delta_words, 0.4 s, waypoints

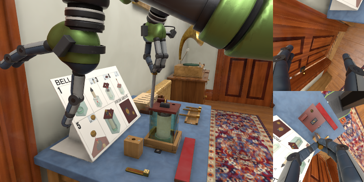R 60 77 588, 4 100 -9, 51 -10 -85, 2, tips 0 -9 145, 12 8 146, -12 12 146. L -178 87 316, -69 71 16, 69 71 -16, 126, tips 0 75 145, 12 -74 147, -12 -74 147. Base. Camera 378, 0 26 97, 100 -1 0

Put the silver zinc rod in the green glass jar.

R right 79 up 30 away 45 cw 8 close 2t500513494i500492497m500487495 L right 0
